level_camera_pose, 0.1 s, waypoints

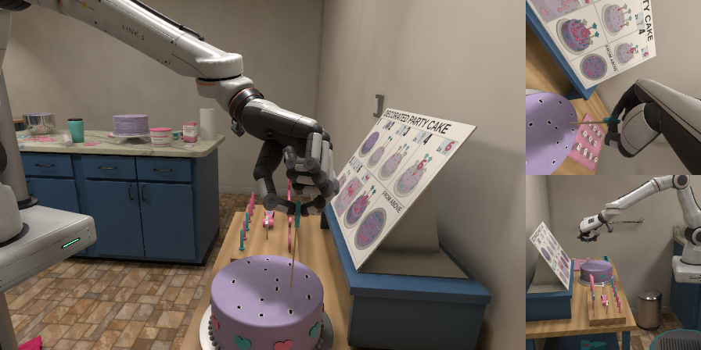R 60 193 434, 1 82 -57, 99 -8 -8, 0, tips 24 53 155, 26 78 157, 9 62 100, -14 57 89, -30 56 80. Camera 1306, 1 28 96, 100 -2 0
R515548358501582443599492492000t500500500i500500500m500500500r500500500l500500500

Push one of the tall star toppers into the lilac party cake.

R516548359501582443599492492001i500498499m500500501r500500501l500500501
